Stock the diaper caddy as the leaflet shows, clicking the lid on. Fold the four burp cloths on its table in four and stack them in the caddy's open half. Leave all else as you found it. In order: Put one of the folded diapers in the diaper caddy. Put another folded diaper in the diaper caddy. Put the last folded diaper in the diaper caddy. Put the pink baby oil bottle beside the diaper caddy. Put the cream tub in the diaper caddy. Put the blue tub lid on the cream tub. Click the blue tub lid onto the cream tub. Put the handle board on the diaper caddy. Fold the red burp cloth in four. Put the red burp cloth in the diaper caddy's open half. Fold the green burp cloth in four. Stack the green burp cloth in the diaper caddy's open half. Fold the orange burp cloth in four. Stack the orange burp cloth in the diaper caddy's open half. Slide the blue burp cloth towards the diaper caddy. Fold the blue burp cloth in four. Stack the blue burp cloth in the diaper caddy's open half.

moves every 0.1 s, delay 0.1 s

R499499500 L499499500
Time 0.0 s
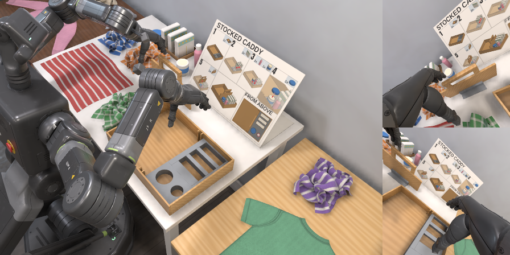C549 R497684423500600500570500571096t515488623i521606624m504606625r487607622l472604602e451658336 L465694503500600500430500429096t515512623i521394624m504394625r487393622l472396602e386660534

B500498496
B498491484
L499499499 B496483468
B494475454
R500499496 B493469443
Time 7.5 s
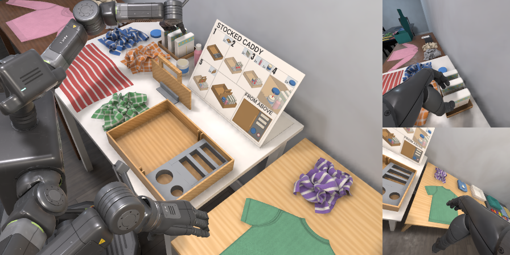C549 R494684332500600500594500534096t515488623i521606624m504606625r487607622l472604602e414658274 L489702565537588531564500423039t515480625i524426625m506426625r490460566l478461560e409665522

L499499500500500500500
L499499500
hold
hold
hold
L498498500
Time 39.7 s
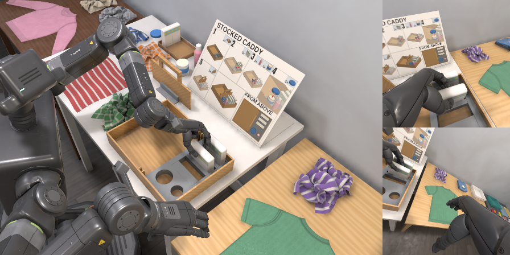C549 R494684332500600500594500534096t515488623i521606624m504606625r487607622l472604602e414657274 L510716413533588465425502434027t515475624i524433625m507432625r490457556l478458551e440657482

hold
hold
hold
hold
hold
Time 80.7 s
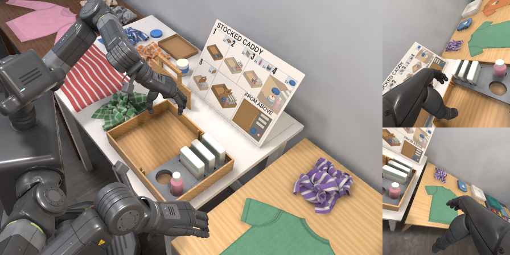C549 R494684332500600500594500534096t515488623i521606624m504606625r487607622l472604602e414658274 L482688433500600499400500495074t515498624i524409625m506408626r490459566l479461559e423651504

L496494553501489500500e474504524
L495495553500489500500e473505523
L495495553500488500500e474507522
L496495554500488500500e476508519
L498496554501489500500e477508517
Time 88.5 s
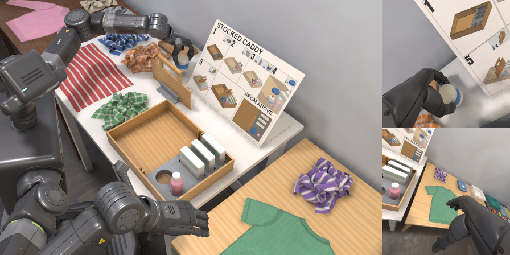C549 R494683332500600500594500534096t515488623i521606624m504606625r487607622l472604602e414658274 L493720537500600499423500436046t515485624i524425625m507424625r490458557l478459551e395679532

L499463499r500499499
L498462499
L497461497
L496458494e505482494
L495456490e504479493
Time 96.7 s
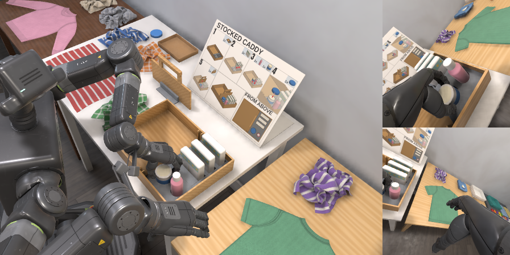C549 R494684332500600500594500534096t515488623i521606624m504606625r487607622l472604602e414658274 L481726396501600500403501476053t516489625i524422625m506420626r490457556l478458551e448667469

Lr500502507l501502506
Lt500499500l500501503
Lr500500504
Lr500500502l500500502
Lr500500502
hold
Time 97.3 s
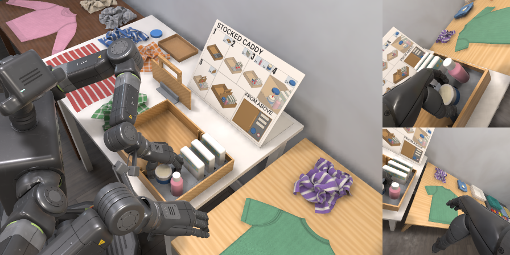C549 R494684332500600500594500534096t515488623i521606624m504606625r487607622l472604602e414658274 L481726396501600500403501476062t515492625i524415625m506414626r490459564l478460557e448668469

L499497501r500500502l501500502
L499495501
L499490501
L499486501l500501501
L499481502
L498477502
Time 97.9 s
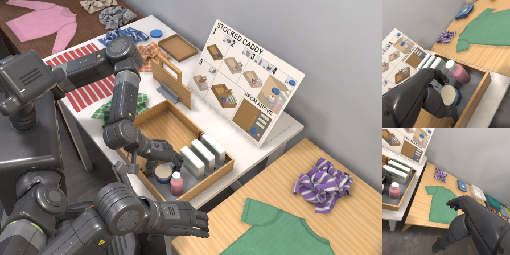C549 R494684332500600500594500534096t515488623i521606624m504606625r487607622l472604602e414658274 L481722397501600500403501476062t515492625i524415625m506414626r490459566l479461559e448666469

L498476502
L498479502e494485500
L498484502e493482498
L499488501e493483498
L499492501e495488498
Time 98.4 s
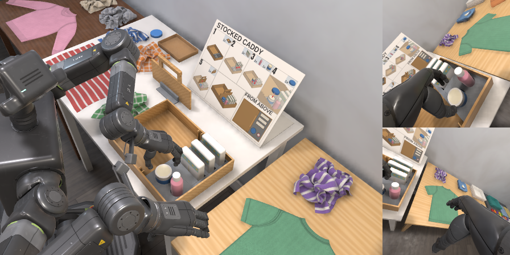C549 R494684332500600500594500534096t515488623i521606624m504606625r487607622l472604602e414658275 L481712397501600500403501476062t515492625i524415625m506414626r490459566l478461560e445659470

L499497501
hold
hold
L497496505500499500500t500503500i500497500m500498500
L495492510t500507500i500493500m500493500
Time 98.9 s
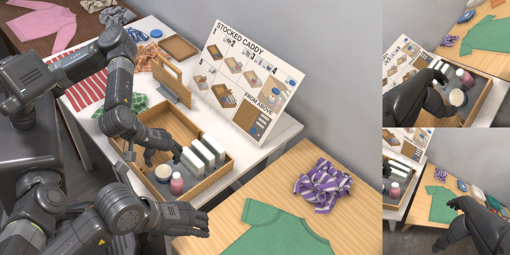C549 R494684332500600500594500534096t515488623i521606624m504606625r487607622l472604602e414658274 L480711397501600500403501476062t515492625i524415625m506414626r490459566l478461560e444656470

L493486518500498500500
L490482525500497501500
L487478531500496501500
L486475536500495500500
L485475540500495500500
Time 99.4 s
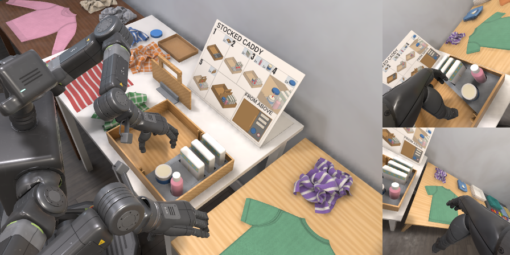C549 R494684332500600500594500534096t515488623i521606624m504606625r487607622l472604602e414658274 L476702409500600500404500471076t515498625i524408625m506408626r490459566l479461560e440654478

L485478543500495501500e478492535
L484482546500494501500e475493536
L484486549500494500500
L485490550500494500500e468496537
L486492552500494500500e462494535
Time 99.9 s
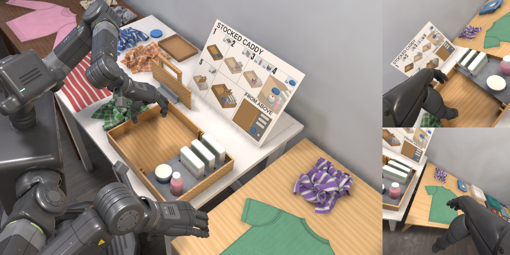C549 R494684332500600500594500534096t515488623i521606624m504606625r487607622l472604602e414658274 L468693431500600500408500462076t515499625i524408625m506408626r490459566l479461560e428650497

L485492552500493501500e461498535
L485493552500493501500e464507534
L485493552501494500500e464512533
L486493553501494500500e462514532
L486493553501494500500e461515528
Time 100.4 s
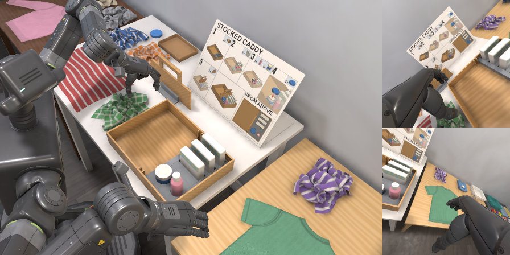C549 R494684332500600500594500534096t515488623i521606624m504606625r487607622l472604602e414658274 L461690458500600500413500451076t515499625i524408625m506408626r490459566l479461560e408652516

L485493553500493500500
L485494553500493500500
L485493553500493500500
L486493553501494500500
L487494553501494500500
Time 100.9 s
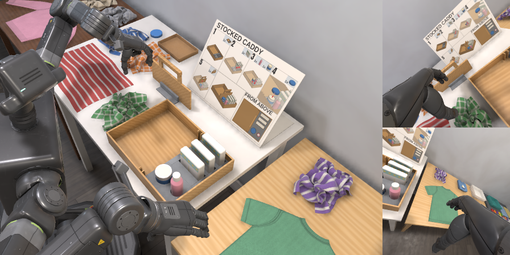C549 R494684332500600500594500534096t515488623i521606624m504606625r487607622l472604602e414658274 L454687484500600499419500442076t515499625i524408625m506408626r490459566l479461560e388661528

L489497554500493500500e466518510
L492501554500492500500
L495505553500492500500
L498508553501492500500
L501510553501492500500
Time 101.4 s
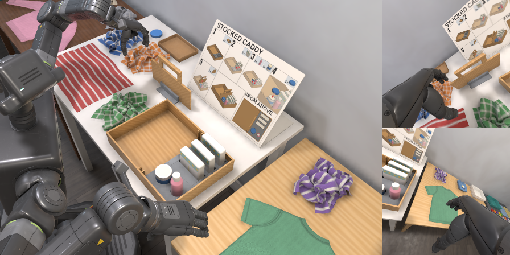C549 R494684332500600500594500534096t515488623i521606624m504606625r487607622l472604602e414658274 L449687511500600499427499432076t515499625i524408625m506408626r490459566l479461560e372671534

L502511554501492500500
L502511553500492500500
L501511553500491500500
L501511553501491500500e492505500
L501511553501492500500e495506501
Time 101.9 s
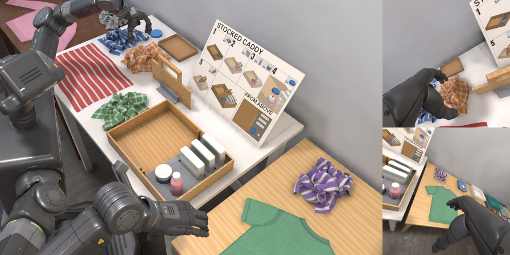C549 R494684332500600500594500534096t515488623i521606624m504606625r487607622l472604602e414658274 L450693539500600499438499422076t515499625i524408625m506408626r490459566l479461560e366679535

L502510552501492500500e500506501
L502512552500492500500e501504500
L502511552501492499500
L502511552501492499500
L503512549501493500500
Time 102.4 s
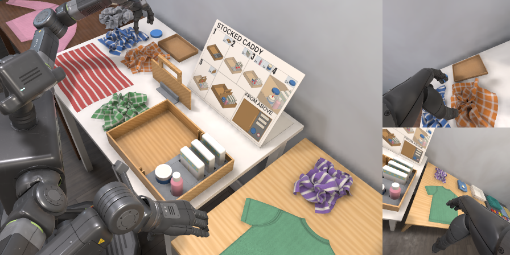C549 R494684332500600500594500534096t515488623i521606624m504606625r487607622l472604602e414658274 L450699566500600499449499414076t515499625i524408625m506408626r490459566l479461560e365681535

L505514546501494500500
L506517542501495499500
L507519538
L508521534
L509523532
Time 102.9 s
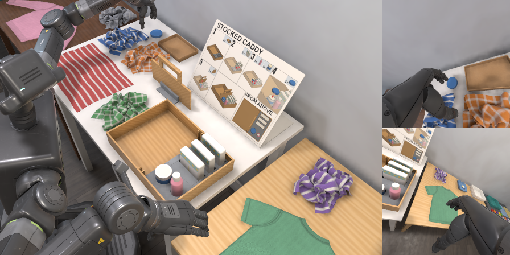C549 R494684332500600500594500534096t515488623i521606624m504606625r487607622l472604602e414658274 L452708589499600499457499410076t515499625i524408625m506408626r490459566l479461560e372681535

L509524531
L509524531
L508521528
L507517523
L506512516
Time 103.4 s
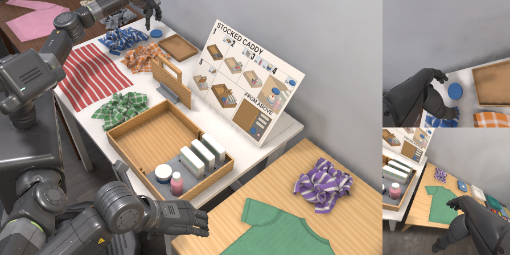C549 R494684332500600500594500534096t515488623i521606624m504606625r487607622l472604602e414658274 L455720603499600500457499410076t515499625i524408625m506408626r490459566l479461560e383684535

L504507511
L502503505
hold
hold
hold
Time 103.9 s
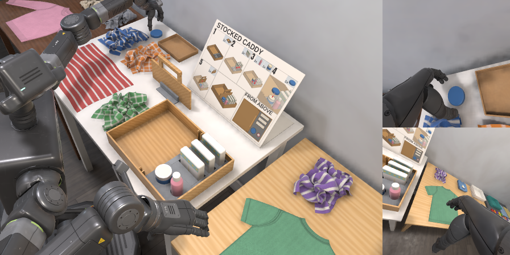C549 R494684332500600500594500534096t515488623i521606624m504606625r487607622l472604602e414658274 L457724609500600500456500410076t515499625i524408625m506408626r490459566l479461560e389685534

hold
hold
L501498499
L501498498
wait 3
L500501500
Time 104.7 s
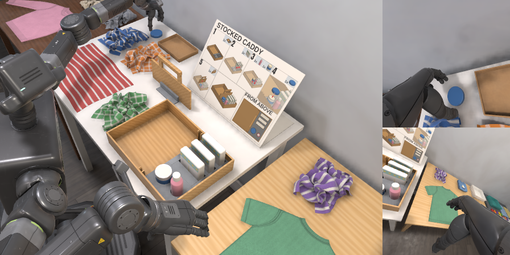C549 R494684332500600500594500534096t515488623i521606624m504606625r487607622l472604602e414658274 L458724608500600500456500410076t515499625i524408625m506408626r490459566l479461560e389685534

L500505500
L500510500e501500501
L500514501500499500500
L500515501
L500517501
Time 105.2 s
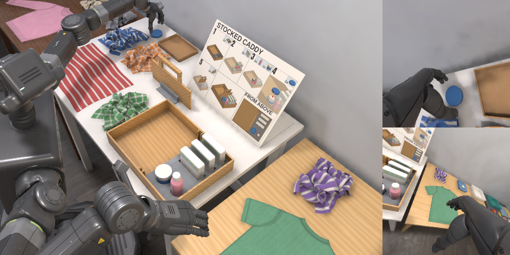C549 R494683332500600500594500534096t515488623i521606624m504606625r487607622l472604602e414658274 L458728609500600500457500410076t515499625i524408625m506408626r490459566l479461560e389685534

L500514501
L499512500
L500508500
L499505500
L500502499
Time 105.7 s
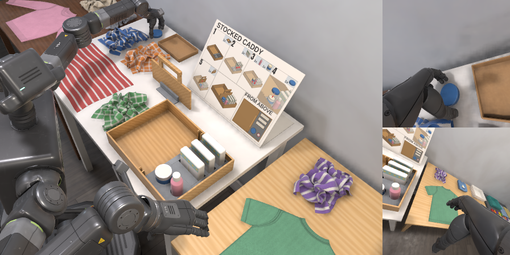C549 R494684332500600500594500534096t515488623i521606624m504606625r487607622l472604602e414658274 L458735609500600500457500410076t515499625i524408625m506408626r490459566l479461560e389688534

L499501499
hold
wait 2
Lt500496500i500506500m500505500
hold
Lt500496500i500506500m500505500
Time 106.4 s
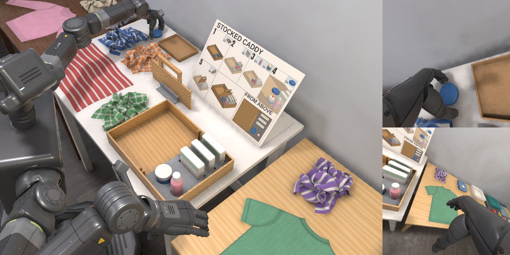C549 R494684332500600500594500534096t515488623i521606624m504606625r487607622l472604602e414658274 L458736609500600500457500410074t515498625i524409625m506408626r490459566l479461560e389689534

Lt499496500i500506500m500505500
Lt499496500i500506500m500505500
Lt500496500i500505500m500505500
Lt500496500i500505500m500505500
Lt500496500i500505500m500505500
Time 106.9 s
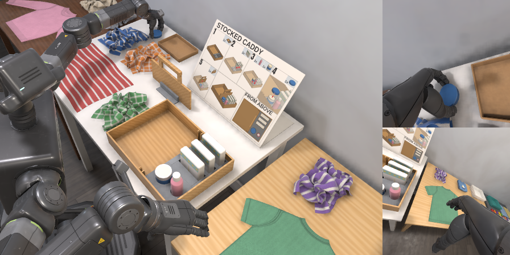C549 R494684332500600500594500534096t515488623i521606624m504606625r487607622l472604602e414658274 L458736609500600500457500410059t515492625i524419625m506417626r490459566l479461560e389689534

Lt500501500i500505500m500505500
Lt500497500i499501500m500501499
Lt501490500i499502500m500503499r500500498l500499498
Lt501483499i499504500m500504499r500500497l501500497
Li500506500m500506499l501499497
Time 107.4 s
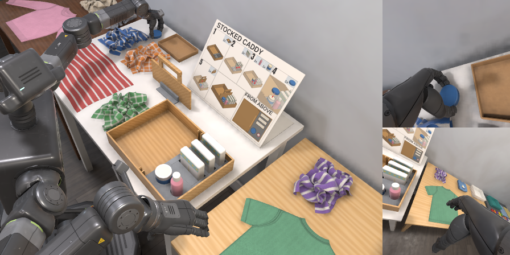C549 R494684332500600500594500534096t515488623i521606624m504606625r487607622l472604602e414658274 L458736609500600500457500410055t515491625i524422625m506420625r490459566l478461559e389689534

Lt501485498i500508499m500508498r500500497l501499497
Lm500509498r500500497
Ll500500498
Lt500485499r500500497l500500498
hold
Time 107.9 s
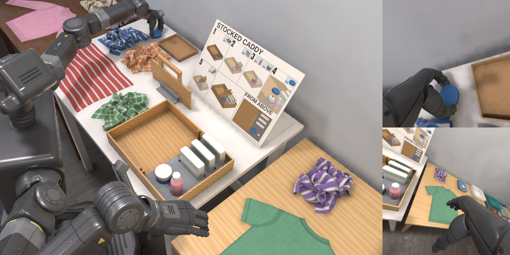C549 R494684332500600500594500534096t515488623i521606624m504606625r487607622l472604602e414658274 L458736609500600500457500410053t515490624i524422625m506420625r490459561l479460555e389689534

L500496499r500499497l500499498
L500493499
L500487499
L500483500i499507499m500507499r500499498l500499498
L500479500
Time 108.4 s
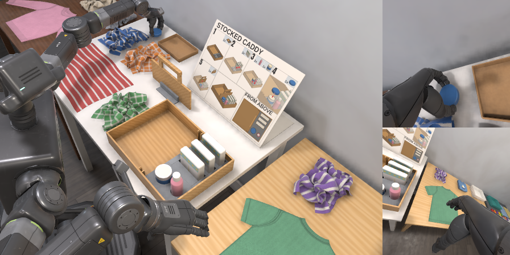C549 R494684332500600500594500534096t515488623i521606624m504606625r487607622l472604602e414658274 L458733609500600500457500410053t515490624i524422625m506420625r490459558l478459552e389688534

L499477499500501500500
L498474495
L497474491
L494473484
L492473477
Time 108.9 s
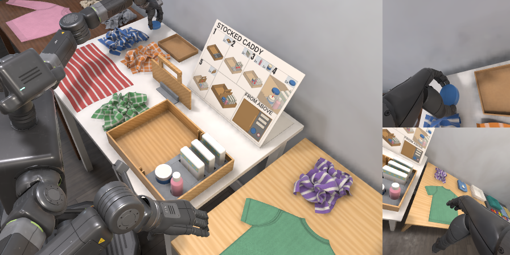C549 R494684332500600500594500534096t515488623i521606624m504606625r487607622l472604602e414658274 L457721607500600500457500410053t515490624i524422625m506420625r490458556l478458551e388684534

L490472469
Re500501500 L489472464e471493502
L489473461
L489474460499501501500t502484498r499499499
L491477458499502501500
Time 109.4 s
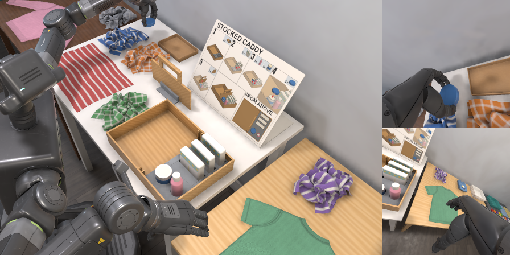C549 R494684332500600500594500534096t515488623i521606624m504606625r487607622l472604602e414658274 L452708591500600501457501410053t515490624i524422625m506420625r490458556l478458551e374681535

L493480455499504500500
L496484451499506500500
L498487448499507500500
L499489446499508501500
L499491447499508501500
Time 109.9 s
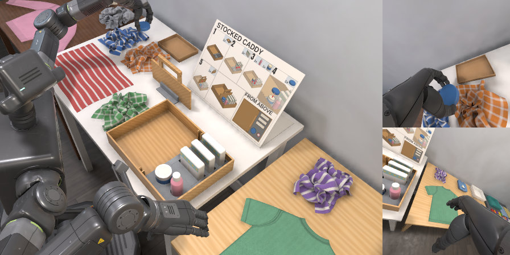C549 R494684332500600500594500534096t515488623i521606624m504606625r487607622l472604602e414658274 L450699566500600501449501414053t516489624i524422625m506420625r490457556l478458551e365682535

L500491446499508500500e495496498
L500492446499508500500
L500491445499509501500
L500491445499509501500
L500491445499509500500
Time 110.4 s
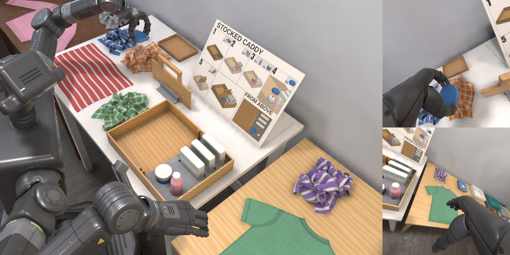C549 R494684332500600500594500534096t515488623i521606624m504606625r487607622l472604602e414658274 L449695539500600501437500422053t516489624i524422625m506420625r490457556l478458551e363680535

L500491447499508500500
L500491446499508501500
L501492446499508501500e516484498
L502493447499508500500e519482496
L503494447499508500500e522481495
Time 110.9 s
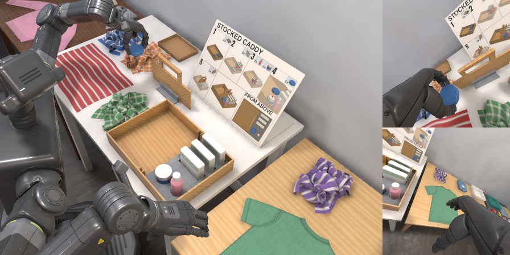C549 R494683332500600500594500534096t515488623i521606624m504606625r487607622l472604602e414658274 L449691512500600500427500432053t516489624i524422625m506420625r490457556l478458551e370675535

L506497447500508500500t500485499i499508499e527481494
L509499448500508500500
L512502448499508500500
L513504448499508501500
L514504448499508500500
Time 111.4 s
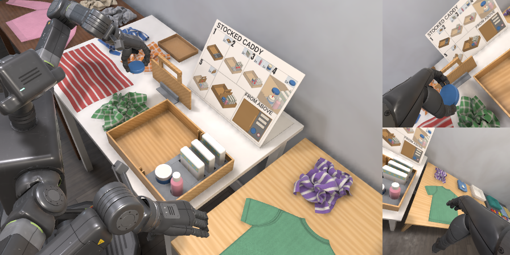C549 R494684332500600500594500534096t515488623i521606624m504606625r487607622l472604602e414658274 L454691485500600500418500442053t515489624i524422625m506420625r490457556l478458551e384666531

L514504448499507500500e539480480
L513504450499507500500e537480477
L513504450500507500500e538482475
L514504449500507500500e539484472
L514504449500507500500
